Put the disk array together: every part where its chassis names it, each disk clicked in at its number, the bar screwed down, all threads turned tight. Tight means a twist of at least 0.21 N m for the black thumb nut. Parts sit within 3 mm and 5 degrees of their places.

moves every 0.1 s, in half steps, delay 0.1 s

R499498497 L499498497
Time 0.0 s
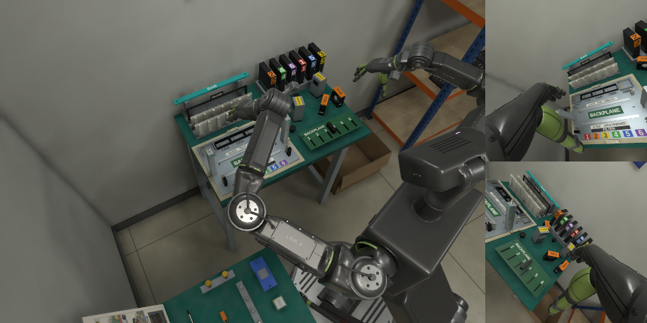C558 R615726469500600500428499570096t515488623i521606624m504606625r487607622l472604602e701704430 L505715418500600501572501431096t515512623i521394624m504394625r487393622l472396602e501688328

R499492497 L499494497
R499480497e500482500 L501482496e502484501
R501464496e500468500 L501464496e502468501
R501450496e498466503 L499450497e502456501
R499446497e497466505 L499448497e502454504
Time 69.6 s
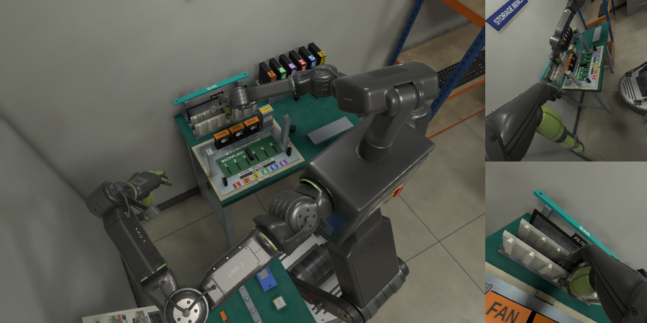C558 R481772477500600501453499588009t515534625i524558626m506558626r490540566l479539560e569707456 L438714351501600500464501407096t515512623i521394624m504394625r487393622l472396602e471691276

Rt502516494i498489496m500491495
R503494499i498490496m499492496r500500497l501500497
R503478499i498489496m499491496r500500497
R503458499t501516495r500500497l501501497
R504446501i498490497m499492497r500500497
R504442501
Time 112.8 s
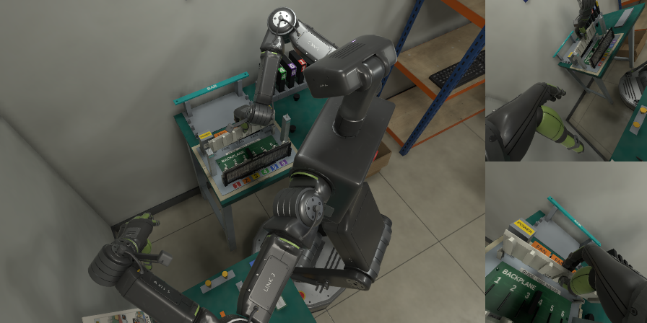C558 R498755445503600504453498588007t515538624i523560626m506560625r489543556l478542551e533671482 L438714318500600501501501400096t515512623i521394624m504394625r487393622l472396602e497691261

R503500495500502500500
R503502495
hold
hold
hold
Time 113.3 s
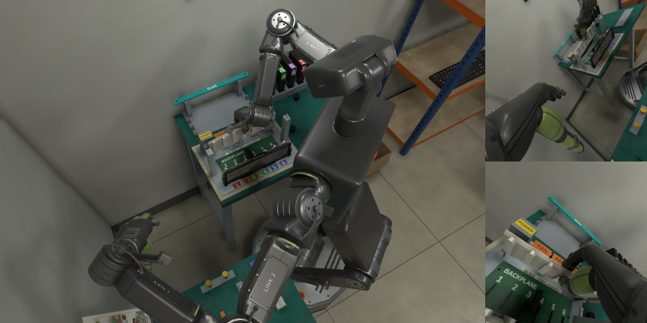C558 R498756444503600504454498589007t515538624i523560626m506560625r489543556l478542551e532672481 L438714318501600501501501400096t515512623i521394624m504394625r487393622l472396602e497691261

R503498502
R503500502500502500500
R502504501
R502506501
R503508499
R503510499
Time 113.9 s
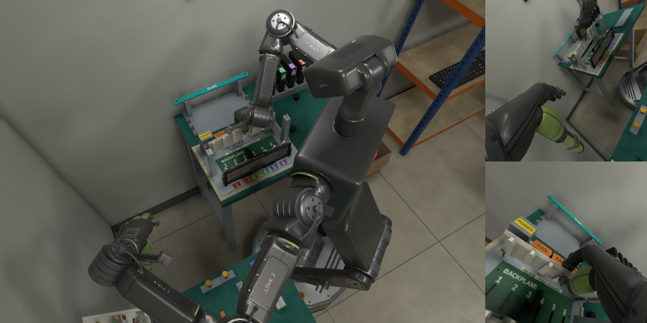C558 R498757444503600504455498589007t515538624i523560626m506560625r489543556l478542551e532673481 L438714318500600501501501400096t515512623i521394624m504394625r487393622l472396602e497691261

R498510499
R497508498499500502500
R500510500498500503500
R506512502498500506500
R506508502
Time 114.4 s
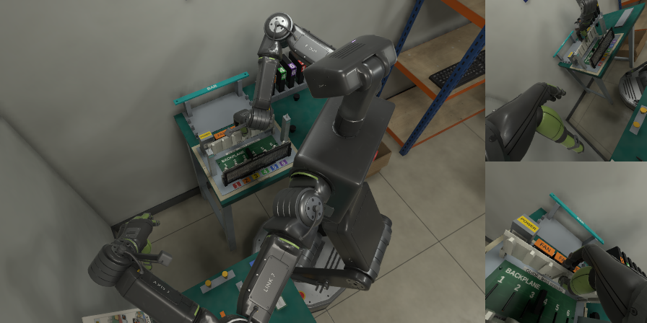C558 R498761444502600503455498589007t515538624i523560626m506560625r489543556l478542551e531676481 L438714318501600501501501400096t515512623i521394624m504394625r487393622l472396602e497691261

hold
hold
hold
R502508504496500499500
R503520507491500499500
R503530507493500500500
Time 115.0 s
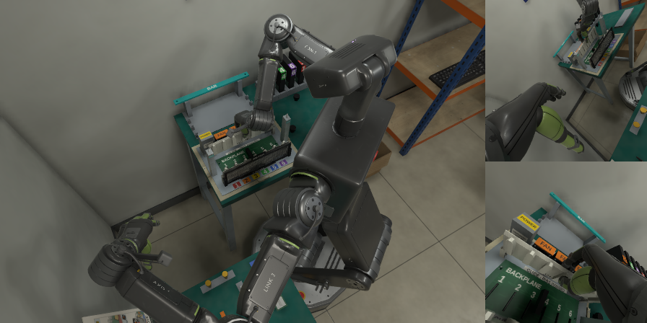C558 R498763444501600501455499589007t515538624i523560626m506560625r489543556l478542551e532677482 L438714318500600501501501400096t515512623i521394624m504394625r487393622l472396602e497691261

R502534504
R503530499
R503522499
hold
R504502501
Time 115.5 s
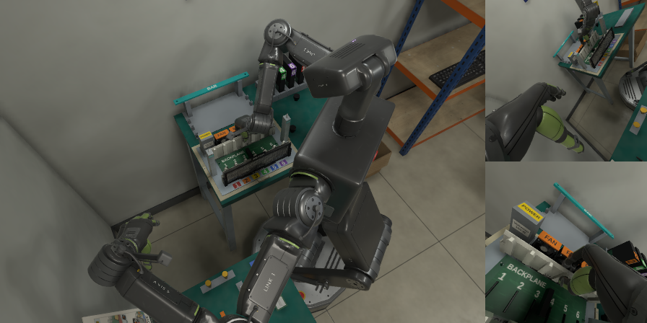C558 R498771445501600499455501589007t515538624i523560626m506560625r489543556l478542551e531682482 L438714318501600501501501400096t515512623i521394624m504394625r487393622l472396602e497691261

Rt502515494i499491497m499492496
hold
Rt502511496i499493498m500494497
Rt501504499i499498499m500498499
Rt500499500i500501500m500501500
Rt500497500i500503500m500503500
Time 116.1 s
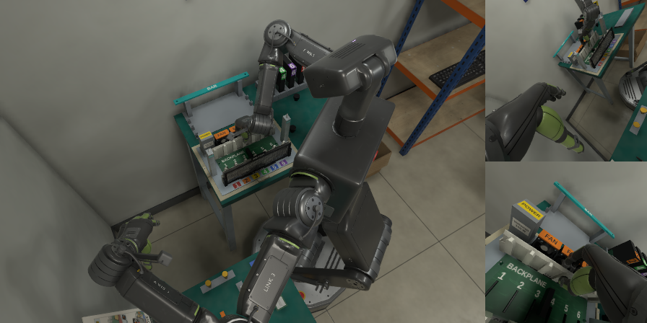C558 R498771445501600499455501589008t515537624i524560626m506560625r489543556l478542551e531682482 L438714318500600501501501400096t515512623i521394624m504394625r487393622l472396602e497691261

Rt500495500i500505500m500505500
Rt500490500i500508500m500509500r500498504l500498504
Rt500492500i500505500m500504501r500499503l500499503
Rr500498506l501498506
R502496501l501500503
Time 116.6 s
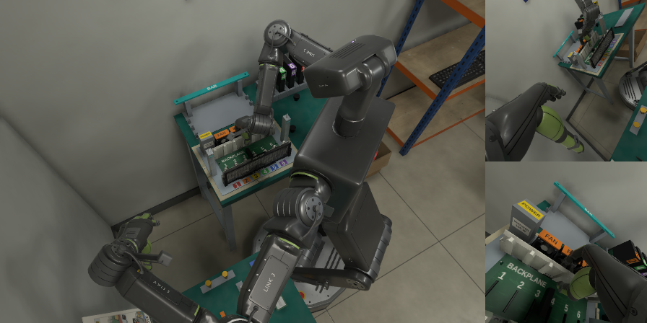C558 R498771445501600499455501589026t515527624i524568626m506568625r490542560l478540554e531683482 L438714318500600501501501400096t515512623i521394624m504394625r487393622l472396602e497691261

R502488501r500500504l500500503
R502476501r500500502l500500502
R502472501r500500502
R502474501r500500502
R502484501r500500502l501500501
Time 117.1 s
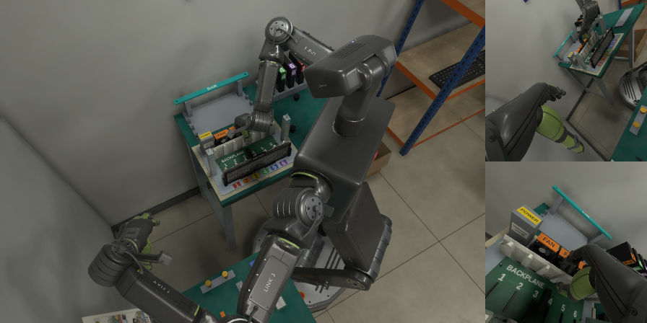C558 R498766445501600499455501589026t515526624i524568626m506567626r490541564l478540558e532679483 L438714318500600501501501400096t515512623i521394624m504394625r487393622l472396602e497691261

hold
Rr500499501
Rl500499501
hold
Rt500493501i500510500m500504500r500500501
R504498501t499473501i500531497m500520500r500502515l501499505
Rt500452492i499547490m500539495r497525542l499507530
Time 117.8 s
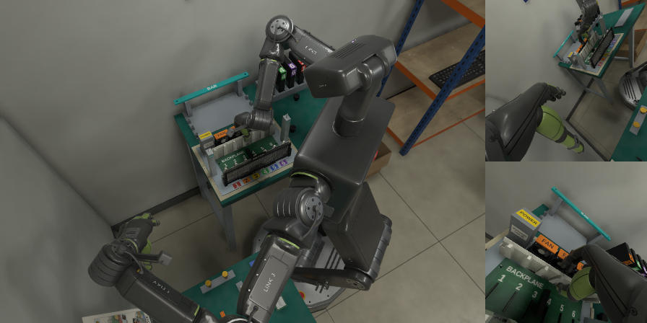C558 R498766445501600499455501589035t514522625i524574626m506570626r490540567l478539560e533679483 L438714318500600501501501400096t515512623i521394624m504394625r487393622l472396602e497691261

Rt500450484i497548483m498551487r495565544l494541545
Rt501464481i497531484m498542483r498580522l489579523
Rt500483487i498515490l490574495
Rt500494494i500505496l497544478
Rr501514493l501514486
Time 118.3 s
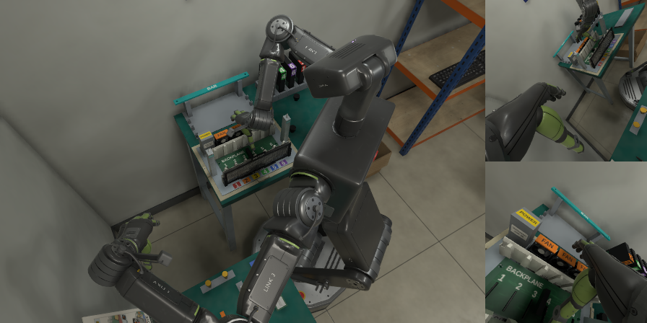C558 R498766445501600499455501589096t515464607i521629607m504630609r487622609l468618591e533679483 L438714318500600501501501400096t515512623i521394624m504394625r487393622l472396602e497691261

R503496502t500503503i500494505m500494505r500500503l504495505
R512486518t500512510i500488510m500488510r500492508l503489510
R525476538i500488509m500488509r500488509l502489509e536468529
R543466565t500511507i500488508m500488508r500494504l500496503
R555462586i500495503m500495503r500495503e605476569
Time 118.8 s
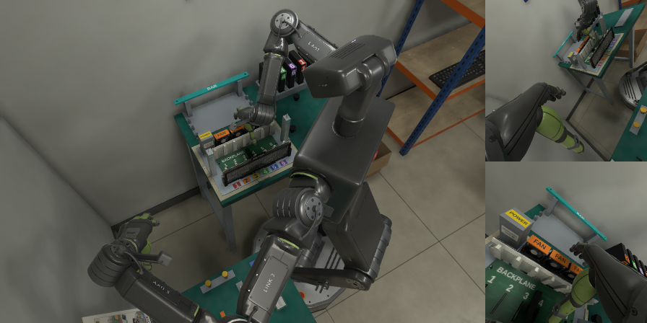C558 R503761452501600499455501589096t515476616i521616618m504616619r487617616l473608600e541673489 L438714318501600501501501400096t515512623i521394624m504394625r487393622l472396602e497690261

R564462599t500504503i500497503m500496503e642500579
R568464604502498501500t500504502i500498502r500497502e665520570
R568464604t500499500i500499501e680526555
R568466606t500503500i500494502m500497501e690538530
R570468608t501500500i500499500m499500500
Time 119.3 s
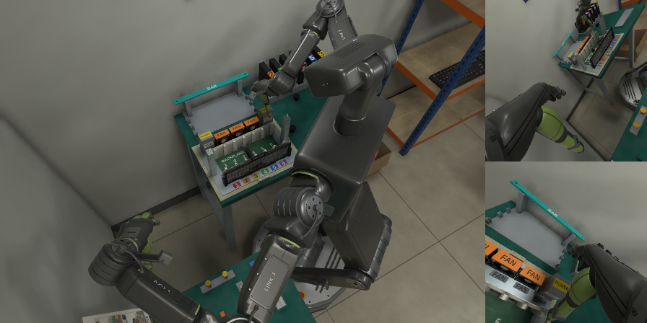C558 R518753476500600499453501589096t515480619i521613621m504612622r487613618l473607600e575676504 L438714318500600501501501400096t515512623i521394624m504394625r487393622l472396602e497691261

R570472608t500501501m500501500l500502499
R570470608
R570474608503500499500l499502498
R570476608
R570478608
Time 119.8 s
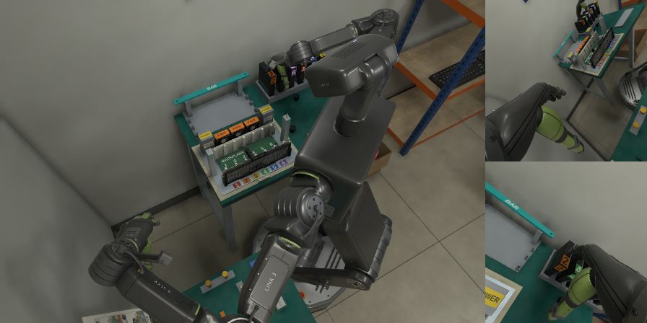C558 R536746505500600500453500588096t515481620i521612621m504613622r487613618l472609599e620686499 L439714318500600501501501400096t515512623i521394624m504394625r487393622l472396602e497691261

R570482608
R569488605e555532458
R565498600501498498500e536528469
R556506589
R541520564
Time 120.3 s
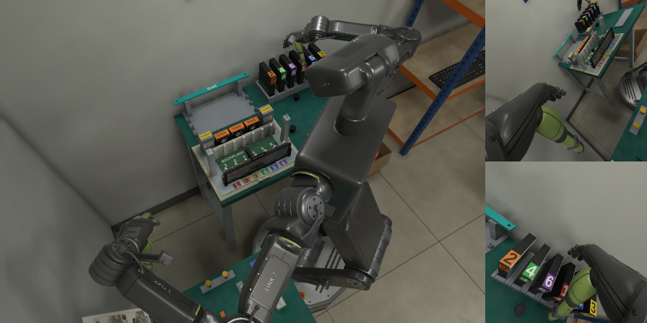C558 R555743535500600500453500588096t515481620i521612621m504613622r487613618l472610598e639695486 L439714318500600501501501400096t515512623i521394624m504394625r487393622l472396602e497690261

R525526538
R510518517
R502504504502500501500
hold
R501498498
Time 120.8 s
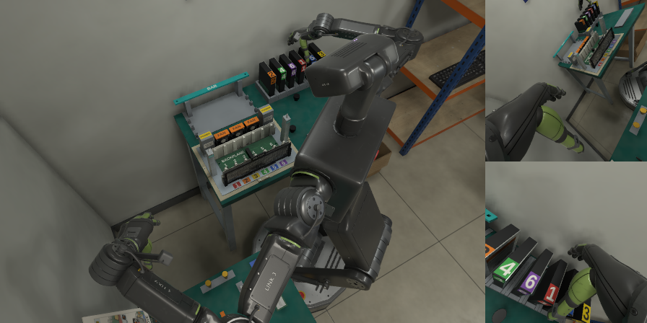C558 R559747540500600500453500588096t515481620i521612621m504613622r487613618l472610598e640695486 L439714318500600501501501400096t515512623i521394624m504394625r487393622l472396602e497690261

R501502498
R501514496
R497528493497502501500t500504502i500496502m500494503r500495503l500495504
R498536496t500507503
R498534499i500497503m500494503r500495503l501495504
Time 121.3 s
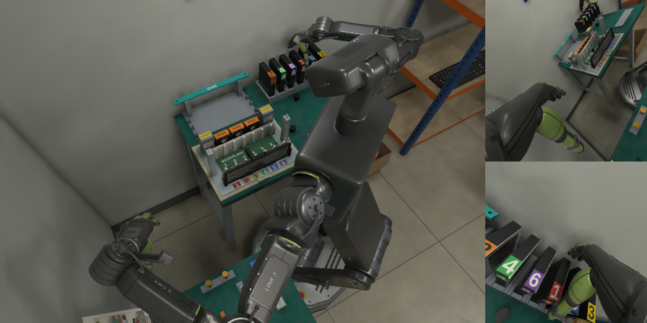C558 R558752539500600499453501588096t515485622i521609622m504608625r487609620l471606601e639695486 L439714318500600501501501400096t515512623i521394624m504394625r487393622l472396602e497690261

R501520498t500506502i500497502m500494501r500495501l501496502e497508501
R501506498i500497502m500494500r500494501l500497502e501506498
Ri501500500m499500500r500495500l500496502e501504498
Rt500505501i500496501m500499500l499500500
Rt501523504i499486504m500493501
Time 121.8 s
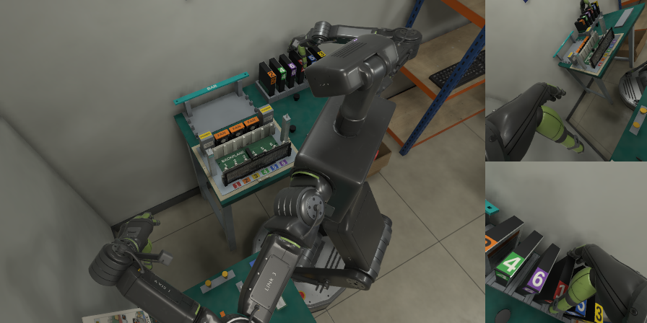C558 R558755539499600499453500588096t515489623i521608623m504606625r488602622l472600605e639695486 L439714318500600501501501400096t515512623i521394624m504394625r487393622l472396602e497691261

Rt501540502i499478505m500488501
Rt502544501i499476505m500487501
Rt502548501i499472505m500483500r500496500l501498501
R503500499r500495500l501497502
R503482499
